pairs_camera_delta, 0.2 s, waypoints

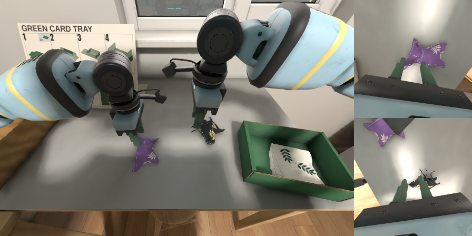R 56 3 380, -8 68 73, 0 -73 68, 30. L -119 56 419, 3 70 71, 1 71 -70, 40. Base. Head 0 46. Camera 1151, 0 -70 -72

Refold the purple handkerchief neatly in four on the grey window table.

R: position x=-25 y=+10 z=+9 rotation rx=+0.0 ry=-5.4 rz=+5.2 | L: position x=-2 y=-5 z=+8 rotation rx=+0.0 ry=-1.1 rz=+1.0 | base forward=+0 left=+0 turn_left=+0.0
